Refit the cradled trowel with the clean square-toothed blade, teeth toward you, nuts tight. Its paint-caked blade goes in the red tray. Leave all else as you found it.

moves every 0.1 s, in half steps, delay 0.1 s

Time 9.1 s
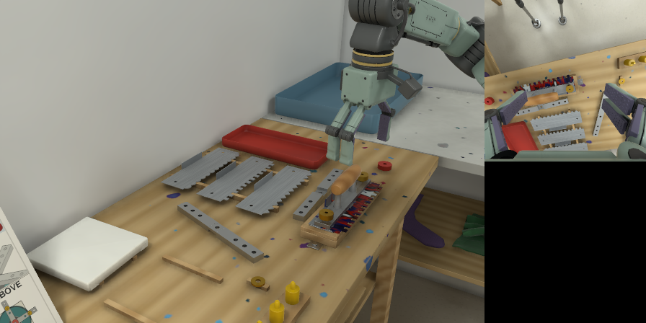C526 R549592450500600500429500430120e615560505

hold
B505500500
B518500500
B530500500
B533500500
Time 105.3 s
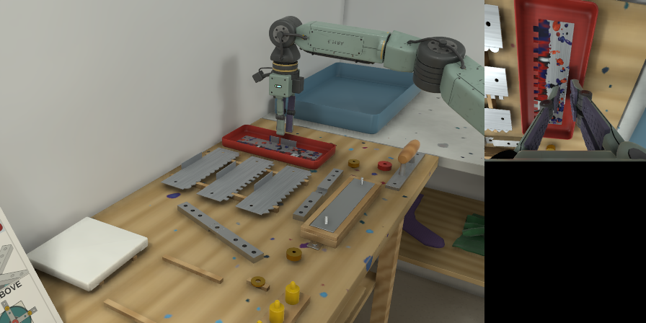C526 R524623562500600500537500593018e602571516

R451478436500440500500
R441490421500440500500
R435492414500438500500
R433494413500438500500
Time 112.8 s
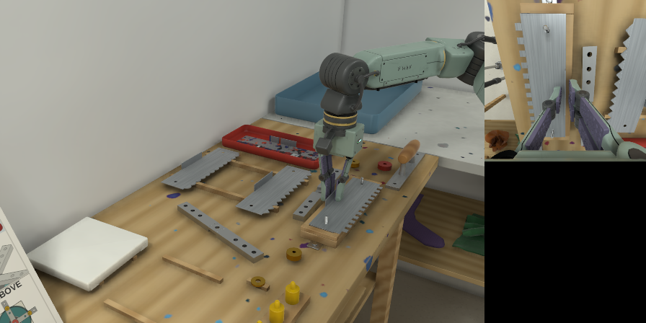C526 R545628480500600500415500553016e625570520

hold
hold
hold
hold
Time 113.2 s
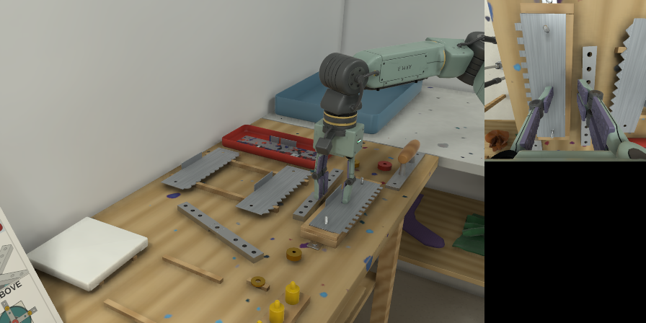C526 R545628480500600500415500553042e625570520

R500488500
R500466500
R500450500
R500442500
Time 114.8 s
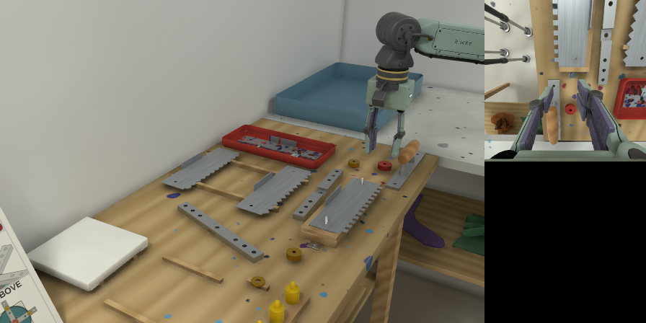C526 R576614507500600500415500553042e663570513

R565500556e561488461
R563500552e556488462
R557500547e543502472
R544500538
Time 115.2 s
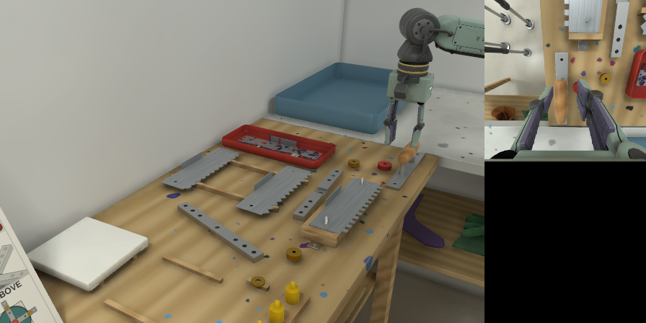C526 R590614518500600500415500553042e677569505

R526500525
R510500510
R503500502
hold
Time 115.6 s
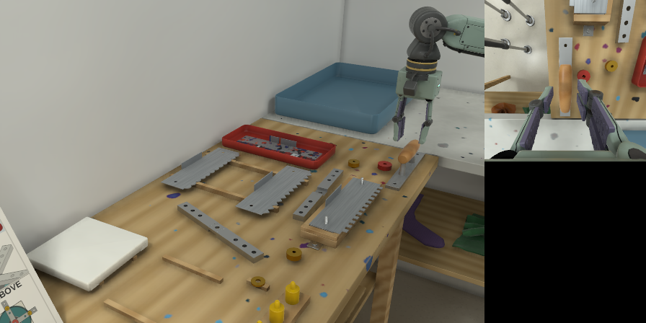C526 R595614523500600500415500553042e681571503

hold
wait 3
R507508510500500500504
R513520520
R511532516
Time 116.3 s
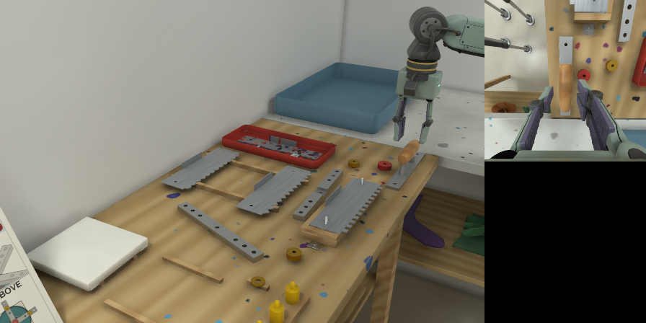C526 R596614524500600500415500553042e682572503

R504542505
R500542500
R500536500
R500522500
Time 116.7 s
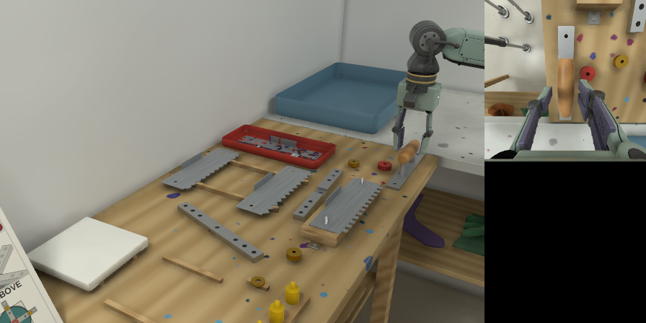C526 R597622526500600500415500553046e683576503

hold
hold
hold
R500500500500500500460
R500500500500500500460
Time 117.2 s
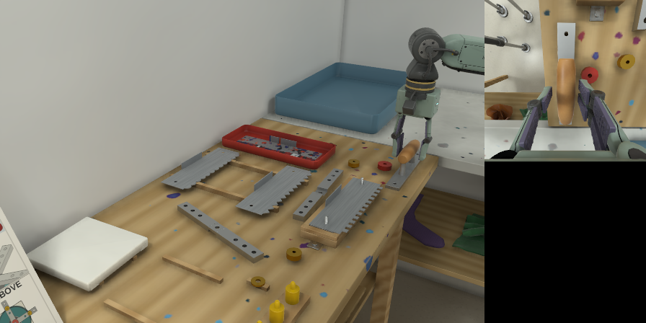C526 R597625526500600500415500553046e684578503

R500500500500500500460
R500500500500500500460
R500500500500500500466
hold
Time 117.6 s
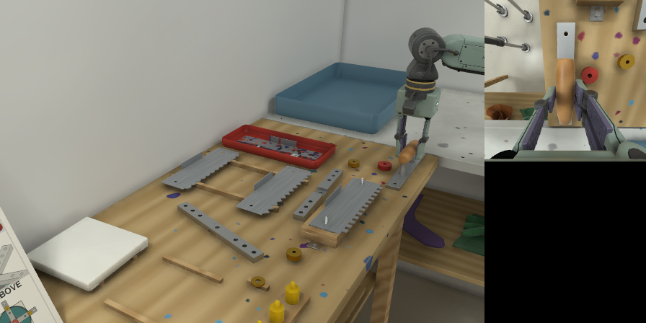C526 R597625526500600500415500553030e684578503

hold
hold
hold
hold
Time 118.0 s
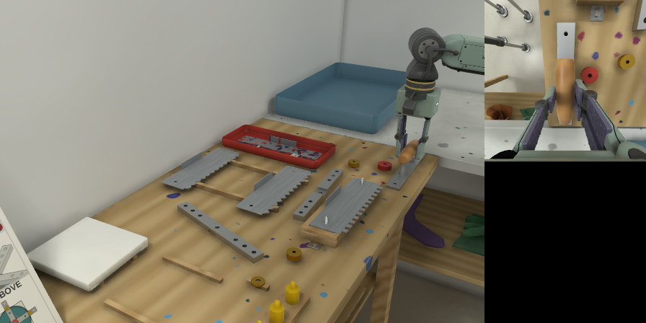C526 R597625526500600500415500553029e683578503

hold
hold
R500474500
R500448500
R498432499
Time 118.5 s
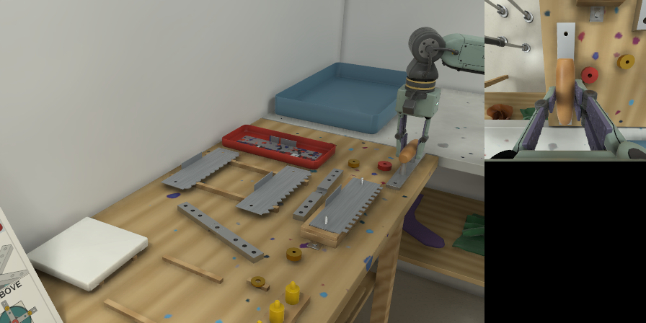C526 R597624526500600500415500553029e683577503

R495428496
R484446485
R471468468
R454486451
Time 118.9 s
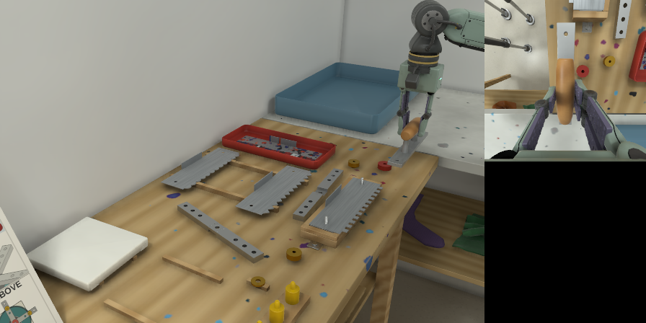C526 R596610524500600500415500553029e681570503

R443496440
R438500436
R436500435
R436500432e445470517
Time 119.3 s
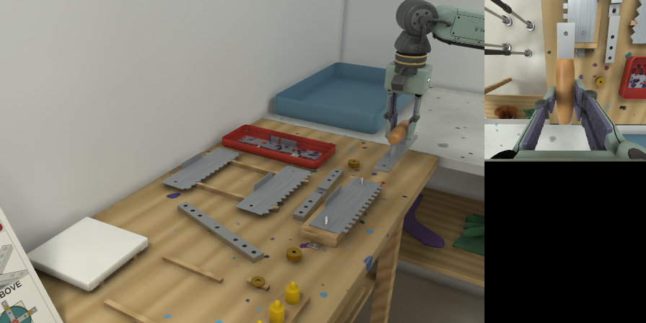C526 R584608512501600500415500553029e672565506

R437500433e442468514
R439498435e434478518
R438498436e426502529
R436498435e418504529
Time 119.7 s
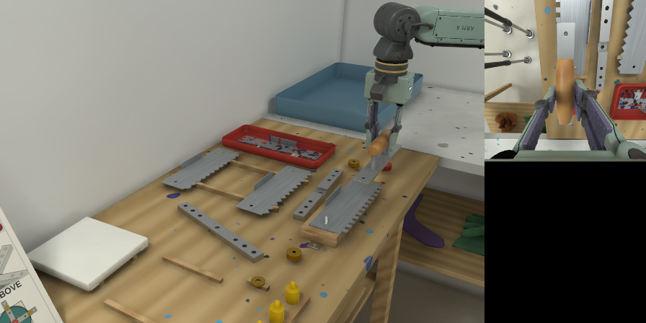C526 R570608498501600500415500553029e659558510

R438500436e415506524
R441500436e412510521
R444502441e419502512
R459512457e444498505
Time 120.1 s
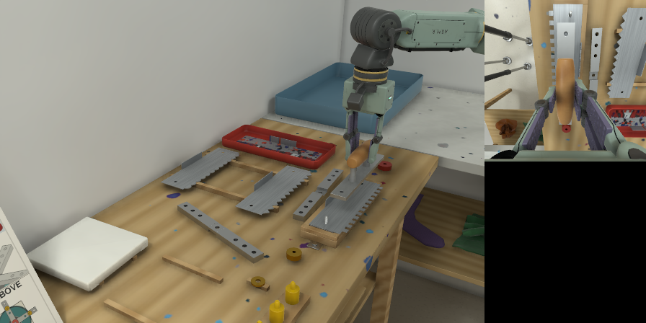C526 R557608483501600500415500553029e640560516

R476524475e468504503
R490526490
R497522498
R502518501
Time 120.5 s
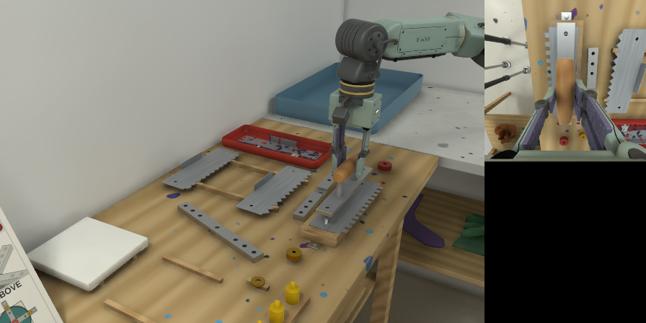C526 R550613477500600500415500553029e631560517

R502514501
R500508500
hold
hold
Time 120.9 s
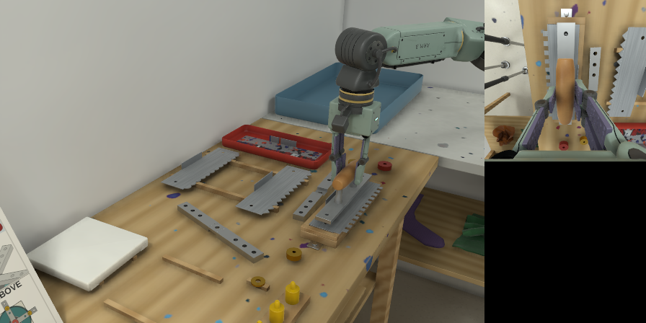C526 R550616477500600500415500553029e631562517

R500506500
R500512500
R500512500
R500508500
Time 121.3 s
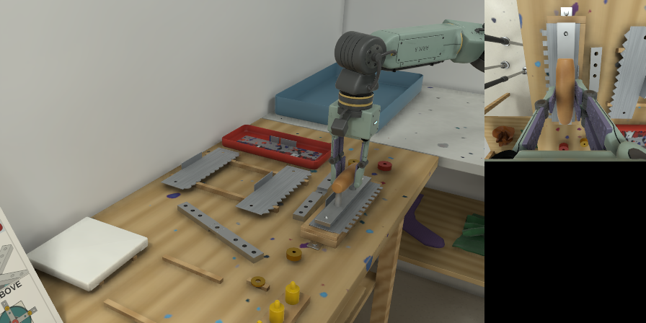C526 R550618477500600500415500553029e631562518

R500504500
hold
hold
R500502500500500500511
hold
